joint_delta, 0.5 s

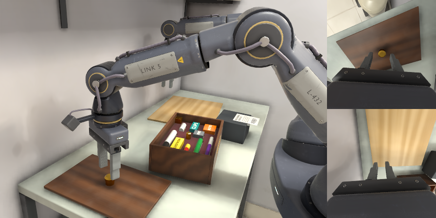R joints -1 42 -3 55 -18 82 93, 602 -279 143, 1 0 -100, -100 4 -1, 21. L joints -10 50 -21 61 -5 70 52, 610 245 59, 0 0 -100, 81 -59 0, 50. Torso joints 369. Base. Camera 361 717 416, 23 -91 -35, -96 -26 5

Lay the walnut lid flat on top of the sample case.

L511521504521507454503468 B500500500
